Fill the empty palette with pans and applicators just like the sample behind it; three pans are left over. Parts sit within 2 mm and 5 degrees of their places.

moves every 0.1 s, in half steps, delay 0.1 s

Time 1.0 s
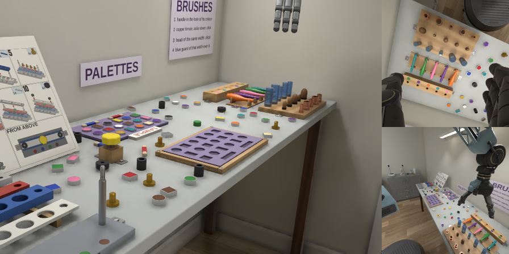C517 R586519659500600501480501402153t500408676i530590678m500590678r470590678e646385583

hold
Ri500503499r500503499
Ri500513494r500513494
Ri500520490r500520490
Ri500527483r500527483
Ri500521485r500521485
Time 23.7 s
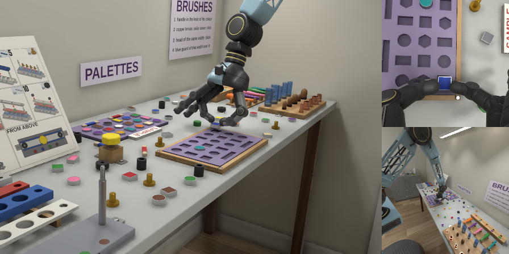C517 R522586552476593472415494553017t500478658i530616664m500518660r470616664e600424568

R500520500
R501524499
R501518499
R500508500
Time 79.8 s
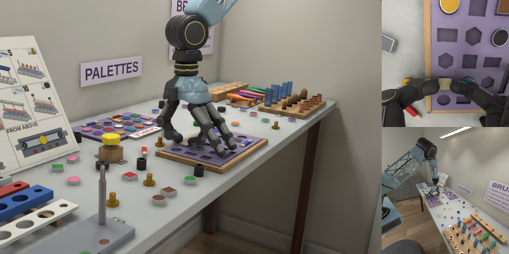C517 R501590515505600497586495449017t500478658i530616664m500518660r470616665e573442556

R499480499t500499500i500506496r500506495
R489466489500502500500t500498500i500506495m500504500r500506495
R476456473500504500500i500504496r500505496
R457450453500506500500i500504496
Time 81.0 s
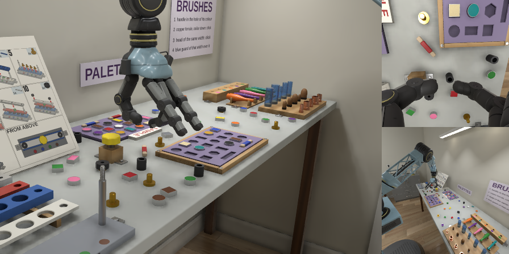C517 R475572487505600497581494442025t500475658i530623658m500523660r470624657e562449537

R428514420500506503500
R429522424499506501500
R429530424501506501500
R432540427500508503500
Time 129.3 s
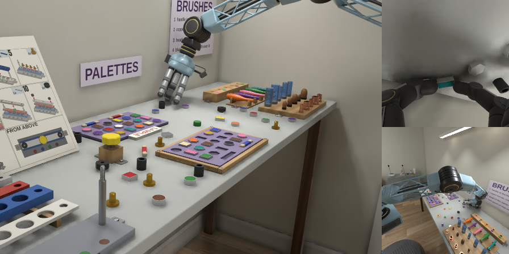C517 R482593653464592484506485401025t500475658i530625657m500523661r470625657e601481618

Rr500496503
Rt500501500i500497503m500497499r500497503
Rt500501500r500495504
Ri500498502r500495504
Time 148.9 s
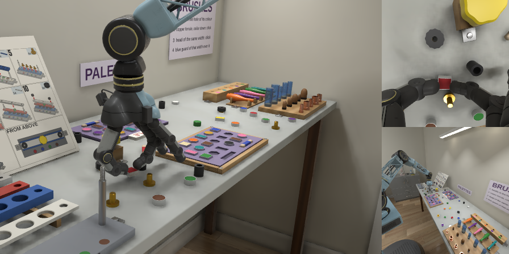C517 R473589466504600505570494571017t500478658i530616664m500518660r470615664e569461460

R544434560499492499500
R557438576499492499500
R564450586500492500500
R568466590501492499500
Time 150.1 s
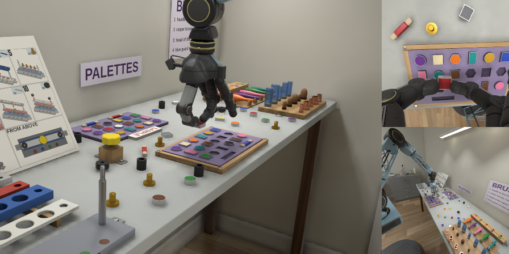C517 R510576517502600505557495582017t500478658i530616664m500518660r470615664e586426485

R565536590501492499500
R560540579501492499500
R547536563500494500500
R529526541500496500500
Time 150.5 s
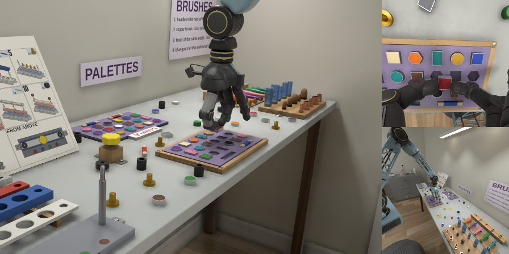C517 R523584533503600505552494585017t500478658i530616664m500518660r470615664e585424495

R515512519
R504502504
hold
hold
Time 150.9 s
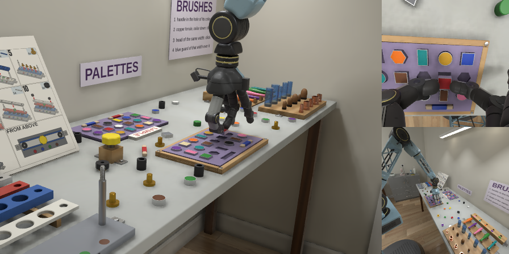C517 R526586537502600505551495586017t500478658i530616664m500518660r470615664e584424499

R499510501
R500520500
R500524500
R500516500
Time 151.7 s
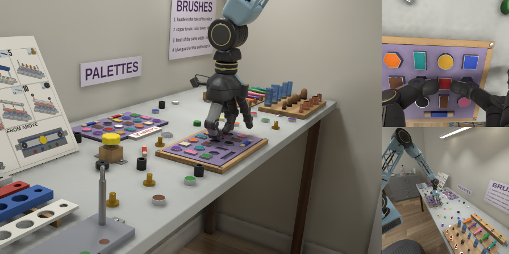C517 R525590537503600505551494586017t500478658i530616664m500518660r470615664e581427500

R500498500t500501500m500499500
Rt500500499m500499500
R500496500t500499500m500501500
R500494500
R500488500t500498500i500501499m500503500r500501499
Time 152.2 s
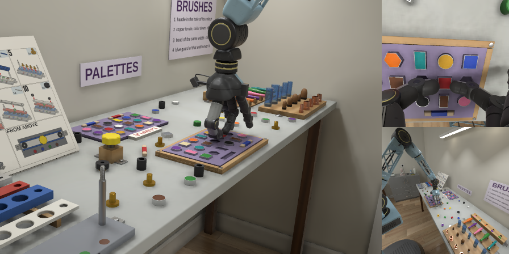C517 R525590537503600505551494586017t500478658i530616664m500518661r470615664e581427500

R503482503t500499500i500505496r500505496
R517478517501508499500t500496500i500507495m500505500r500507495
R532476536501518499500i500506495m500505499r500507495
R550476554500528500500i500504497
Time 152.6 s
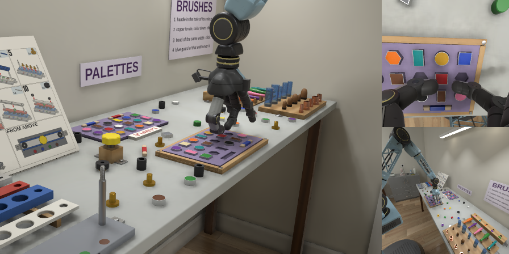C517 R527586539503600505554494584024t500475658i530622660m500522661r470622660e584425499

R561478566500532500500i500503497m500502500r500502498
R568480573500536500500
R568486573500536500500
R568490576500536500500r500503497
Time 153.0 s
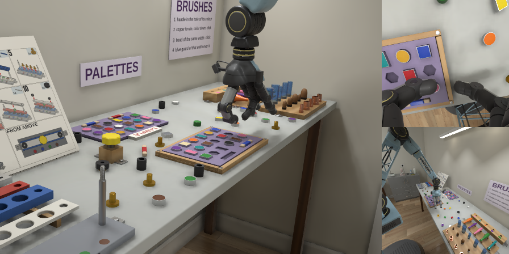C517 R540582552504600504571494570028t500473658i530624657m500525660r470622659e588420504

R570492575501536499500
R570494575501536499500
R568496573501536499500
R570502575501536499500r500504496
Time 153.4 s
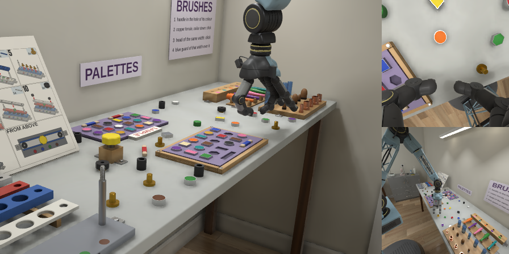C517 R554581567504600503587495550028t500473658i530625657m500525660r470622659e592417512

R570502575501536499500
R571504573500536500500
R570504575500536500500
R570508575499536499500
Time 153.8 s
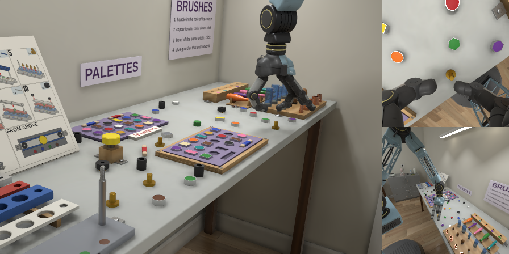C517 R568581582505600502596495526029t500473658i530625657m500525660r470622659e592416521

R568512573500536497500
R567514574501536499500
R565516570501534499500
R556516560500530500500
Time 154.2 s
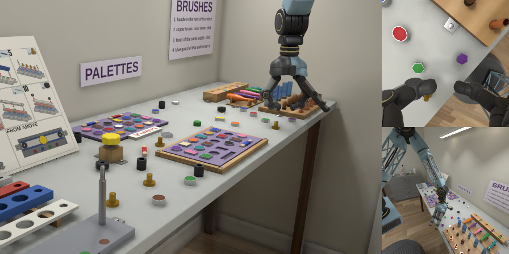C517 R582584597506600500600494501029t500473658i530625657m500525660r470622659e591418532

R542516546500522500500
R522510526501512499500
R508504509501504499500
hold
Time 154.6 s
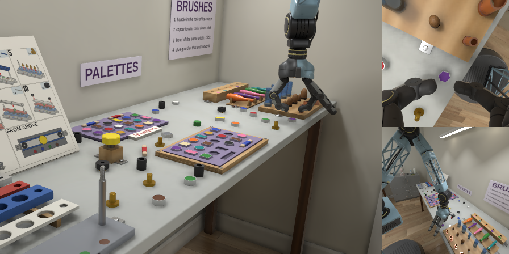C517 R590586605506600499599494488029t500473658i530625657m500525660r470622659e590421541

hold
hold
R501518499
R501536499
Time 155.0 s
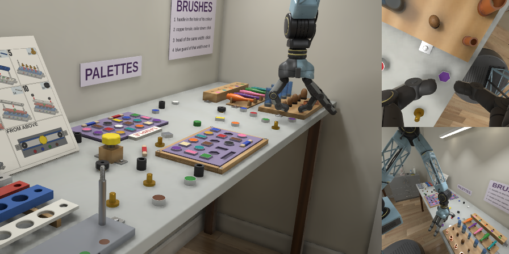C517 R590586605506600500599494488029t500473658i530625657m500525660r470622659e590421541

R500540500
R499526501
R501512499
hold
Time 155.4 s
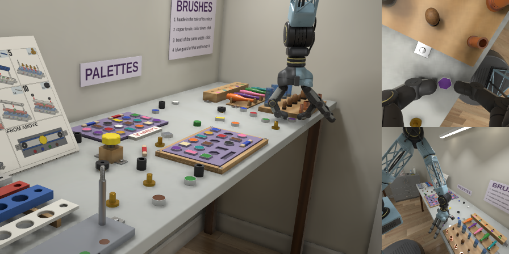C517 R590593605506600499599494488029t500473658i530625657m500525660r470622659e586425545

hold
Rt500502500m500498500r500503498
Rt500505500m500495500
Rm500495500
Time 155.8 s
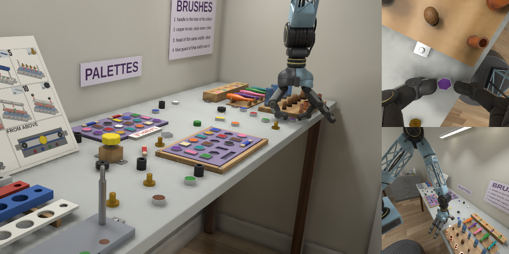C517 R590593605506600500599494488027t500474658i530625657m500524660r470623658e586425546

Rt500504500m500495500
Rt500503500m500495500
Rt500498500m500499500
Rt500499499i500496503m500498498r500497503
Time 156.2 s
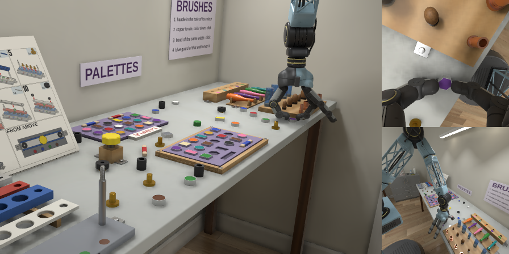C517 R590593605506600500599494488019t500477658i530625657m500519661r470625657e587425546

Rt500501499i500494505m500497498r500494505
Ri500494505r500493506
Ri500496504
Ri500496503r500497503
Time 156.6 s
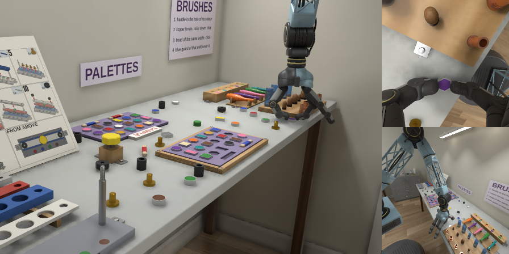C517 R590593605506600500599494488018t500477658i530619661m500518659r470619662e587425546

Rr500498502
Rr500499500
Rr500502498
Rm500498500
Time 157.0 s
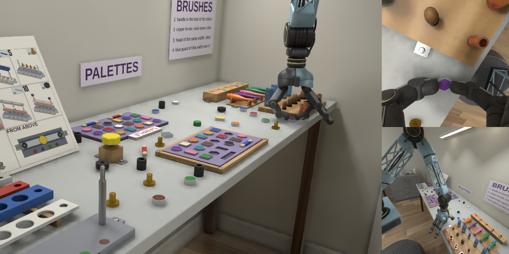C517 R590593605506600500599494488018t500477658i530615664m500518659r470615665e587425546

R500496500
R500492500
R500486500t500502500
R490482490500498500500
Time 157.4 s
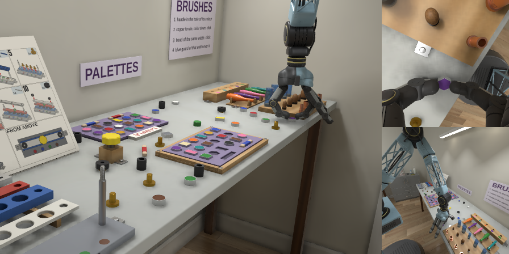C517 R590592605506600500599494488017t500477658i530616664m500517660r470615665e587424545

R474476473501492501500
R451472450501484501500m500498499
R434470433500478503500
R425474423499474501500
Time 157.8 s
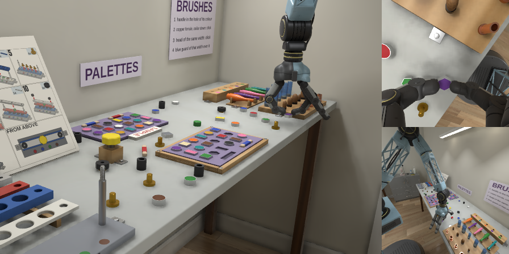C517 R583587598505600501600495495017t500478658i530616664m500517660r470615665e589421538

R421478418500474503500
R418484418500474503500
R418488418500474503500
R419492420499474501500
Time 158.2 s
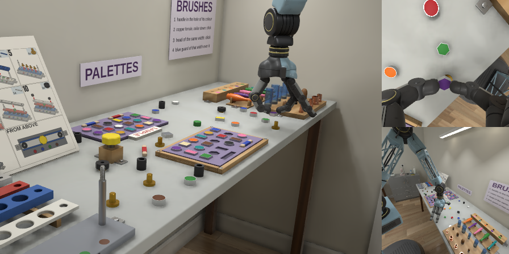C517 R567583582503600502599496513017t500478658i530616664m500517660r470615665e590418523

R419496417497476503500
R419498417497476503500
R419502417499474504500
R419506417499474504500
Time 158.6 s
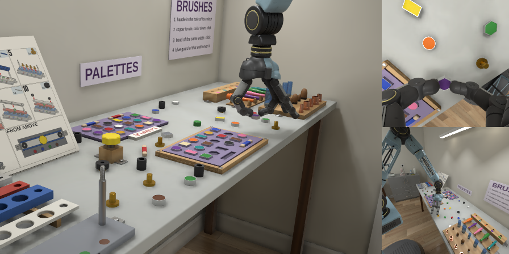C517 R550582565502600501595498530017t500478658i530616664m500517660r470615665e589418512

R421512418499474504500
R427516428497478503500
R440516441499482501500
R462514461499488501500
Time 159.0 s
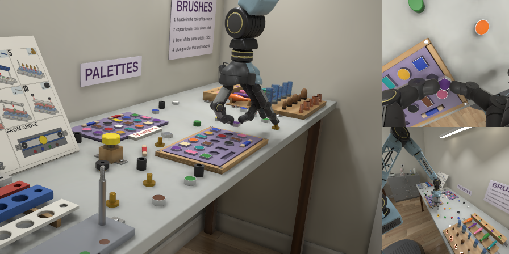C517 R535585550500600501589499546017t500478658i530616664m500517660r470615665e586422504

R483508483
hold
hold
hold
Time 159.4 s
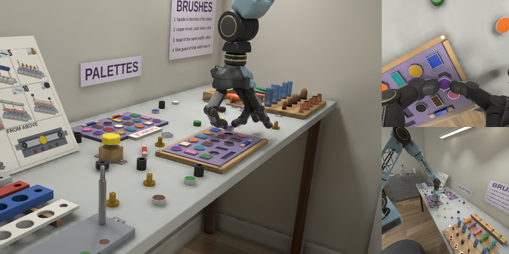C517 R531586546500600500587500549017t500478658i530616664m500517660r470615665e584424502

R500506503
R499514504
R499518504
R499516501
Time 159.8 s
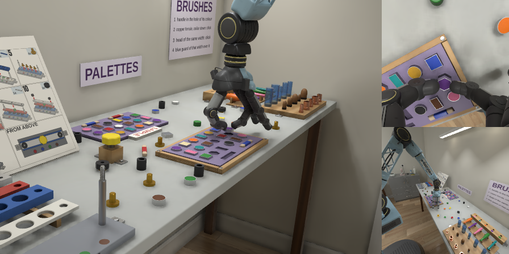C517 R531588546500600500587500549017t500478658i530616664m500517660r470615665e583424503

R500510500
R500508500
hold
hold
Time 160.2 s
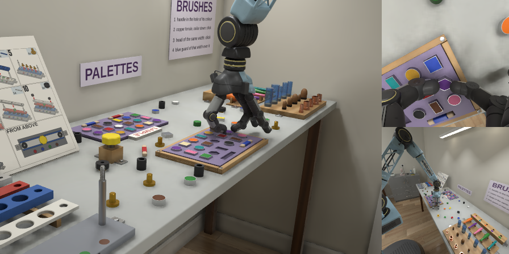C517 R531590547500600500587500549017t500478658i530616664m500518660r470615665e581426504

hold
hold
R500498500500498500500r500504497
Rt500501500m500499500r500501499
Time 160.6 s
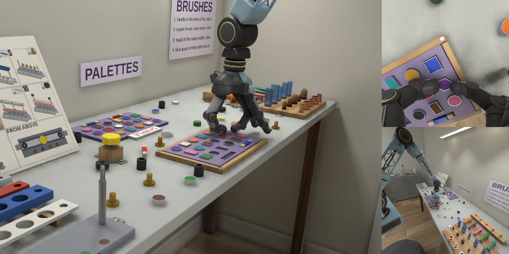C517 R531590547500600500587500549017t500478658i530616664m500518660r470615665e581426504

R500496500t500499500m500501500r500499500
R500494500r500499501
R501488499t500498500m500502500
R499482501t500499500i500504497m500502500r500505497
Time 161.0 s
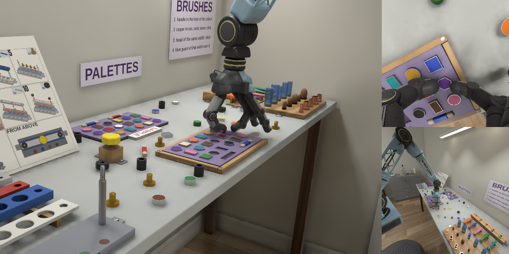C517 R531589547500600500587500550018t500477658i530616664m500518660r470616665e582426504

R483476517500504500500t500498500i500507495m500503500r500506495
R463472536500508500500i500507495m500503500r500507494
R443474559501512499500t500499500i500504496r500505495
R428476573501512499500i500502498r500503497
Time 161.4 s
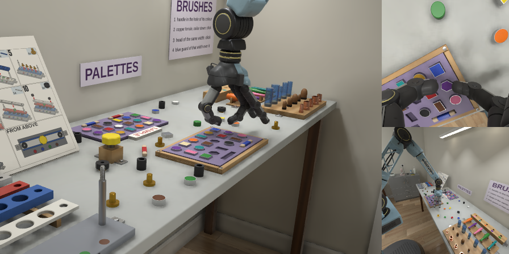C517 R526585551500600500588500547023t500476658i530623658m500521660r470622660e582425504

R421482580501514499500i500502498
R421488582501514499500i500505496
R421492580501514499500r500501499
R420496581501514499500i500502498
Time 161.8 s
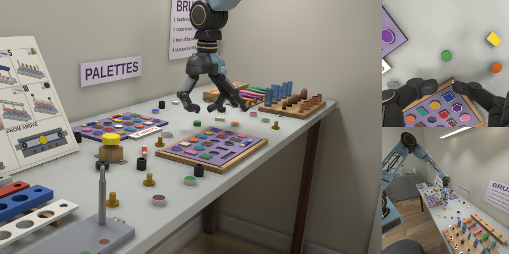C517 R511581567502600501593498538024t500475658i530624658m500522660r470624658e574433507

R421500582501514499500
R421504582501514499500
R421506580501514499500
R421510580500514500500
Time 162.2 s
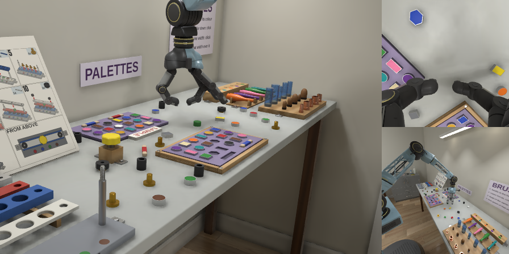C517 R495581583504600502596495528024t500475658i530625657m500522660r470624657e563445515

R421514580500514500500
R424518580500514500500
R435520566501510501500
R453520549501508501500
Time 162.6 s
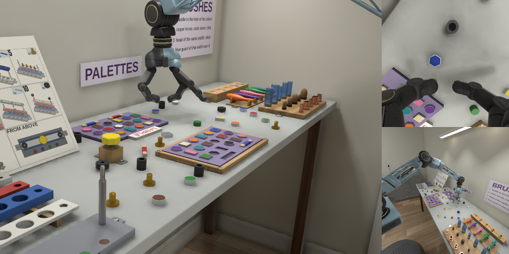C517 R480584599506600501598494519024t500475658i530625657m500522660r470624657e554462527

R474512525
hold
hold
R501498499
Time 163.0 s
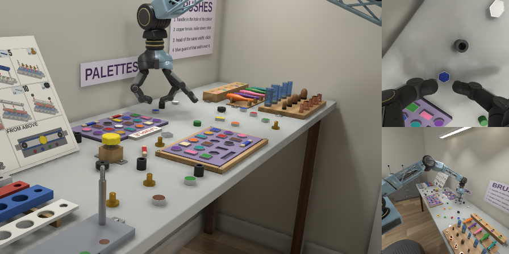C517 R475586604506600501598494517024t500475658i530625657m500522660r470624657e550470533

hold
R500510500500502500500
R500526500500504500500
R500538500500504500500
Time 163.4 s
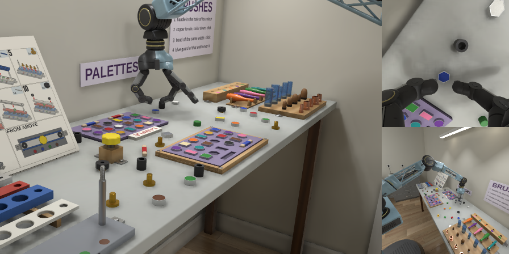C517 R475587604506600501599494516024t500475658i530625657m500522660r470624657e550470533

R500534500
R500520500
hold
hold
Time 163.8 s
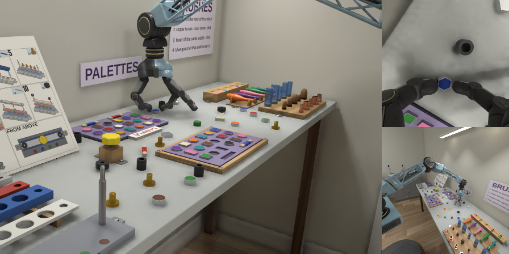C517 R475593604506600501599494514024t500475658i530625657m500522660r470624657e549473534

Rt500502500m500498500
Rt500505500m500495500
Rm500495500
Rt500504500m500495500
Rt500499499m500498499
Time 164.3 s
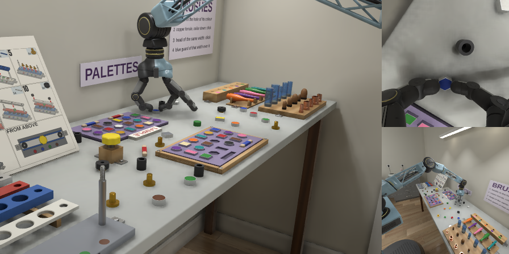C517 R475593604506600501599494515017t500479658i530625657m500519661r470624657e549474534

Rt500500499i500497503r500497503
Ri500495504m500498498r500495504
Rt500501499m500498499r500494505
Ri500497503r500495504
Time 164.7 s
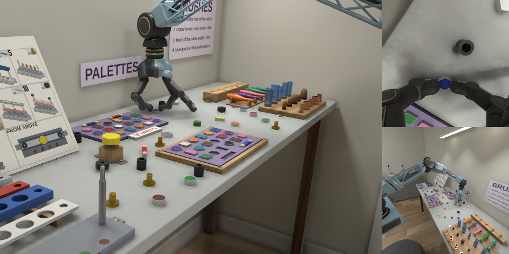C517 R475593604506600501599494515017t500478658i530621660m500518660r470621660e549473534

Ri500496503r500496503
hold
hold
R500496500
R500494500
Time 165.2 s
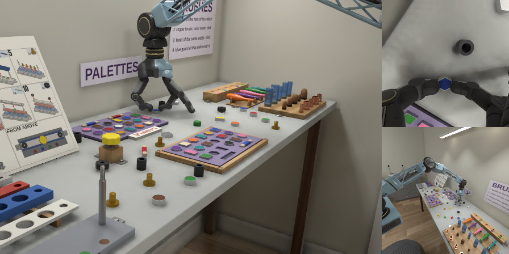C517 R475593604506600501599494515017t500478658i530616664m500518660r470616664e549474534

R500488500
R501484496
R510480476500492500500
R522478454500480500500e513458456
